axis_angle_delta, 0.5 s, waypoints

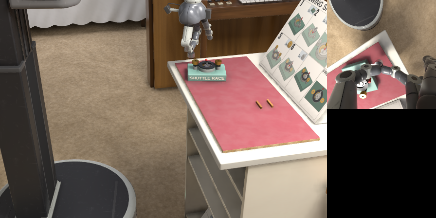R 519 94 69, 1 1 -100, 40 92 1, 0, tips 0 -12 158, 30 113 166, 0 8 160, -30 117 163. Base. Camera 386 -1414 717, 2 86 -51, 100 -2 -1

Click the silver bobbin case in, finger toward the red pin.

position: 0.5 -2.0 2.6; rotation: -0.03 -0.12 0.99 42.2; gripper: 0.1; thumb: 0.0 0.9 -0.5; index: 0.0 -0.4 0.3; middle: 0.0 -1.5 -0.9; ring: 0.0 -0.9 0.5
